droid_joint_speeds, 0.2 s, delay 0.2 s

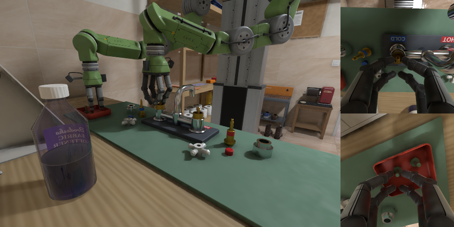R joints 16 23 38 35 140 118 -125, 601 -343 46, -1 0 -100, -35 -94 0, 15, tips 18 -15 146, 18 16 146, -18 11 145, -18 -11 145. L joints -33 12 50 44 129 136 71, 507 -77 99, 0 0 -100, 2 100 0, 13, tips 19 16 146, 18 -13 146, -18 -10 146, -18 10 146. Torso joints 822. Base. Camera 911 328 228, -73 -62 -30, -65 76 0

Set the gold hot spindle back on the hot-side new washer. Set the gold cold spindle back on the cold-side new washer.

[-0.05, -0.24, 0.52, 0.04, -0.30, 0.48, -0.38, 0.77, 0.000, -0.014, 0.000, 0.000, 0.015, -0.001, 0.000, 0.017, 0.002, 0.000, -0.016, -0.001, 0.17, 0.29, -0.11, -0.19, 0.01, -0.02, -0.15, 0.78, 0.000, 0.014, 0.000, 0.000, -0.015, 0.000, 0.000, -0.018, 0.000, 0.000, 0.016, 0.000, -0.001, 0.000, 0.000, 0.00]
